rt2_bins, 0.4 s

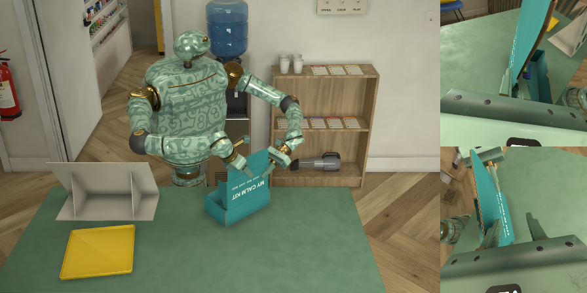R 552 -80 1050, 0 59 -81, 100 -1 -1, 50. L 499 56 955, -1 -85 -53, -100 1 0, 8. Base. Camera 1693 -1036 2002, -70 52 -49, 60 80 -3

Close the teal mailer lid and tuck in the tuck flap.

0 132 213 130 69 128 129 139 128 128 128 128 128 128 243 128 128 128
